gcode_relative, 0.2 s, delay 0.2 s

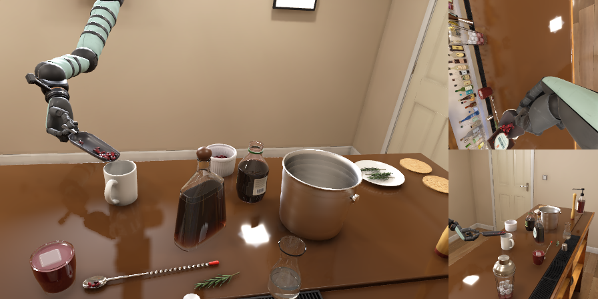R 554 -590 145, 99 -10 2, -3 -43 -90, 2, tips 15 36 124, 21 54 125, 5 53 125, -12 43 56, -28 40 51. Base. Camera 1355 -1018 537, -49 74 -46, 81 58 6

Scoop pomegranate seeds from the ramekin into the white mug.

G91 G1 X3.8 Y-0.2 Z8.2 A-2.7 B4.5 C0.4 S0.0
M100 (thumb) 0.0 -3.7 1.9
M100 (index) 0.0 1.0 1.0
M100 (middle) 0.0 2.0 0.9
